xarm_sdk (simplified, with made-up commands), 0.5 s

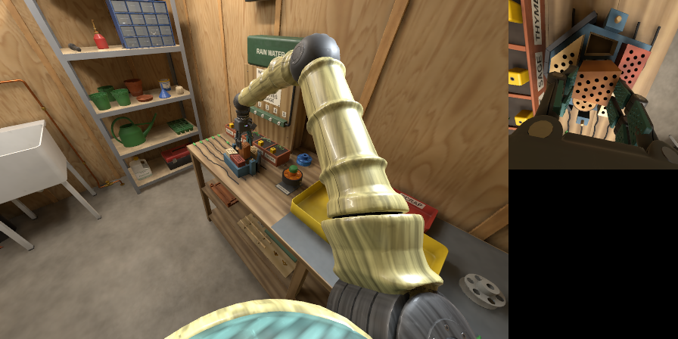R 910 -460 153, 0 0 -100, -2 100 0, 55. Base. Head -31 39. Camera 123 -46 684, 66 -40 -63, -52 -85 0
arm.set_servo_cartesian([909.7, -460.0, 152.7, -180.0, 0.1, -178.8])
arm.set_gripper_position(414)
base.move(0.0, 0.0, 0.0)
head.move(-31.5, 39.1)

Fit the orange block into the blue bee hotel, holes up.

arm.set_servo_cartesian([909.5, -460.8, 118.7, -180.0, 0.1, -179.3])
arm.set_gripper_position(377)
